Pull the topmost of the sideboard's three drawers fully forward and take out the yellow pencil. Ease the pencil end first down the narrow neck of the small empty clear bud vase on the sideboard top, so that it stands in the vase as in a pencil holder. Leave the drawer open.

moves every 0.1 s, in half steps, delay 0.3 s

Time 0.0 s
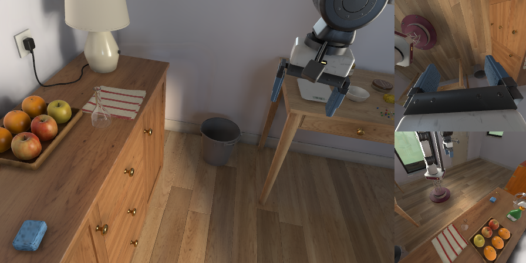C538 R556573366496600498405497530094e704473342

hold
R497506503501498502500
R491514509501496502500
R481528517504490505500
R468544527506484508500
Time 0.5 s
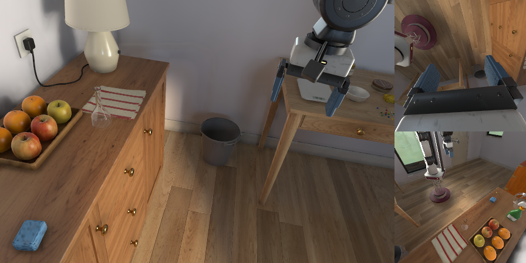C538 R556573366496600498405497530094e704473342

R457560537508480512500
R450574544509476516500
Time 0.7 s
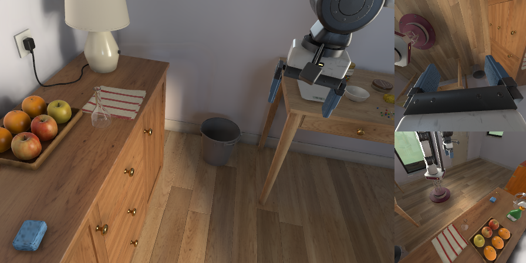C538 R555575368495600499404496528094e703473342

R444580547512472517500
R442582548511470515500
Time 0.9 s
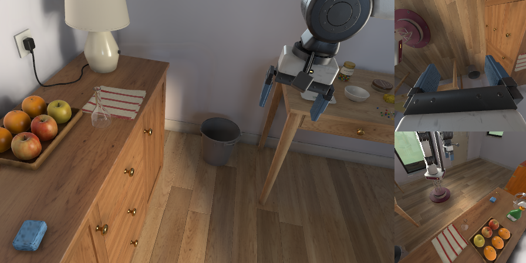C538 R551580371492600501403492522094e700474343

R443582549511468515500
R443582549512466512500
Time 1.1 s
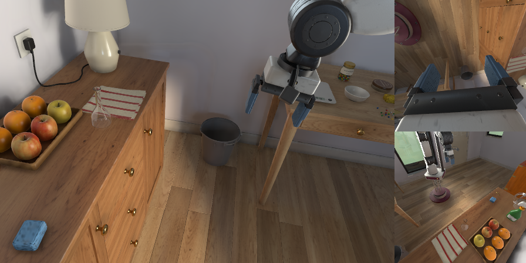C538 R545588376486599503402485512094e694475345

R443582549513464510500
R443582549513462510500
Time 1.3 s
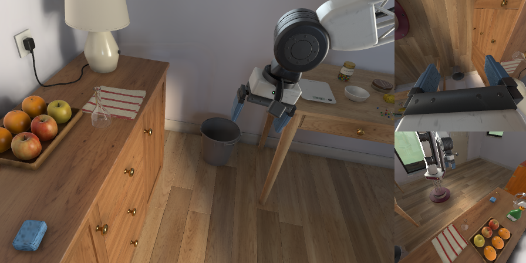C538 R539597381481598505402481500094e687477347

R442582548514462507500
R442582548514460507500
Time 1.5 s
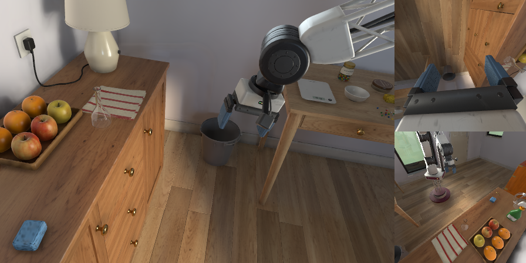C538 R533606386476597506404477487094e680480349

R443582549513460505500
R445582549515460504466
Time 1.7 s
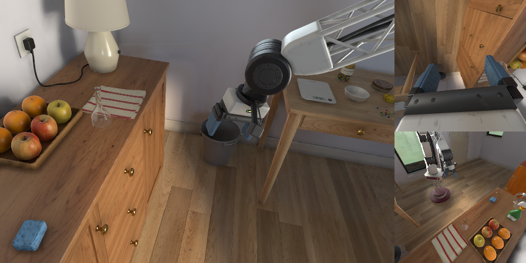C538 R527615391472596507407475472094e672483352

R444584547514460502500
R442582548514460502500
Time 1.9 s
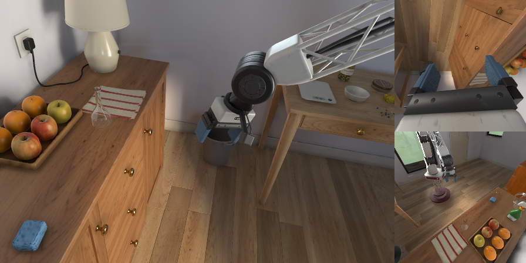C538 R522623397470595508413475458094e663487356

R443582549514460502500
R445582549513460501500
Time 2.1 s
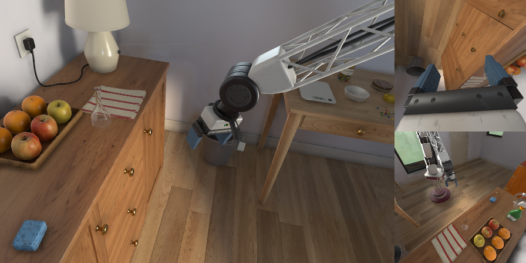C538 R516632402468594508420477444094e655492360

R444584547513462501500
R444584547513464501500
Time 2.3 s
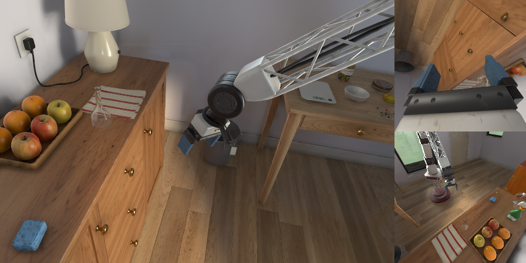C538 R510641407466594508429480432090e647497364

R444582547513464501500
R443582545511466500500
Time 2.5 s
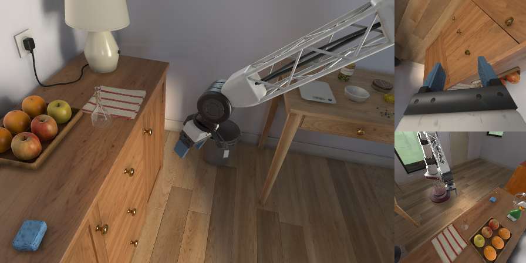C538 R504649412465594507440484422061e639503368

R443586539511470500500
R442588532511472500500
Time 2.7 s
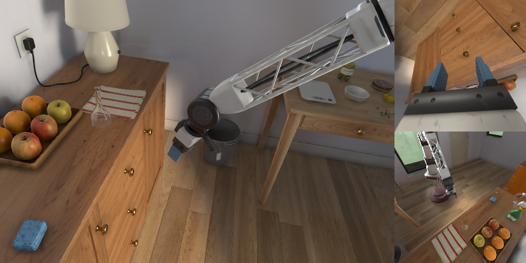C538 R498658417464593507451488414060e631510372

R441588529509474500500
R439588525507478501500
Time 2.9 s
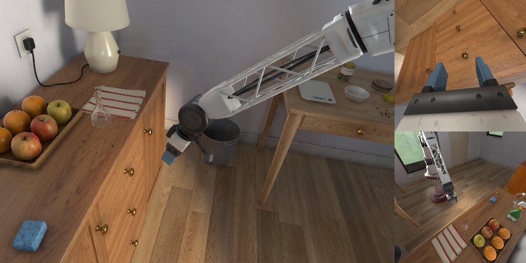C538 R492667422464593506462491408060e624517376

R443582519507484501500
R451572513504488500500
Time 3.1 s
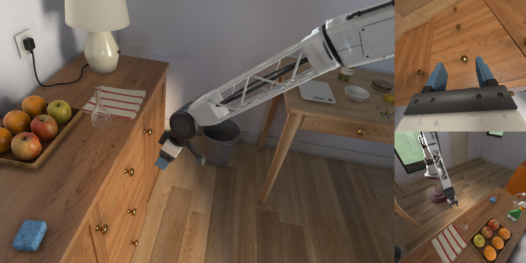C538 R486676425464593506471495404060e617526379

R462552508504492500500
R476532504503494501500
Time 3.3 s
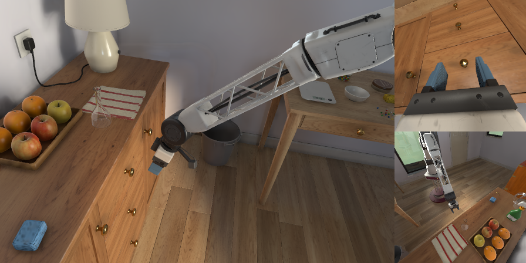C538 R480686427463593506479497402060e610534382

R487514501
R496508500
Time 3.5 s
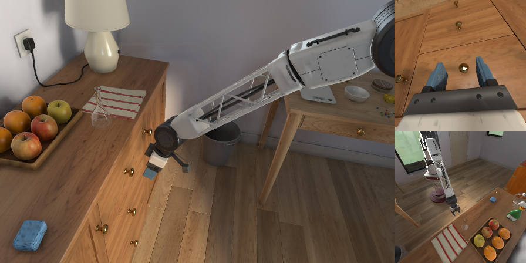C538 R475693429464593505482499402060e604542384

R497504499
hold
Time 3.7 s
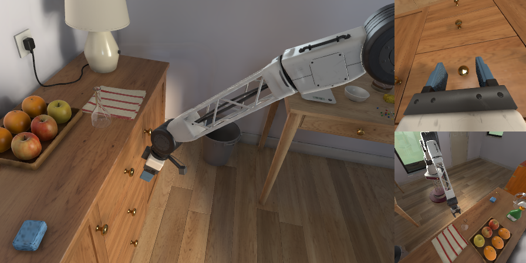C538 R473695429463593506484500401060e602545385

hold
R498500501
